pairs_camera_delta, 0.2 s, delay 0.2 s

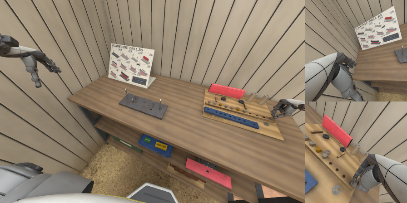R 700 79 581, 0 72 69, 24 -67 70, 0, tips 17 41 134, 17 62 135, 7 47 75, -11 44 66. L -459 -111 451, 0 72 70, 12 69 -71, 104, tips 9 10 133, 25 -112 135, 6 -113 135, -11 -113 131. Base. Camera 517, 0 -72 -69

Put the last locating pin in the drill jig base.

R: position x=-5 y=-20 z=-19 grip=+1 thumb thumb_x=+1 thumb_y=+14 thumb_z=-5 index index_x=+2 index_y=-13 index_z=-5 middle middle_x=+0 middle_y=+0 middle_z=-4 ring ring_x=+0 ring_y=+1 ring_z=-5 | L: position x=+0 y=+0 z=+0 | base forward=+0 left=+0 turn_left=+0.0
